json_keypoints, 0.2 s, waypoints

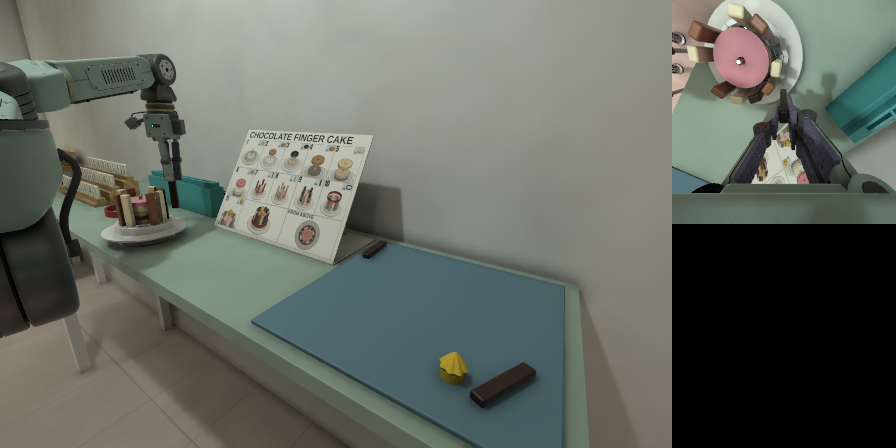R 735 364 156, 0 -1 -100, 90 44 -1, 11. Base. Camera 129 -324 295, 89 33 -32, 35 -94 2
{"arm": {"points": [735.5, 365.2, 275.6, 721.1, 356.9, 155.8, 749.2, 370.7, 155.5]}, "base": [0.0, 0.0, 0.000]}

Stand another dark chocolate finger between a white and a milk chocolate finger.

{"arm": {"points": [708.7, 433.5, 275.0, 698.7, 422.8, 154.9, 719.7, 443.7, 155.0]}, "base": [0.1, 0.3, 0.000]}
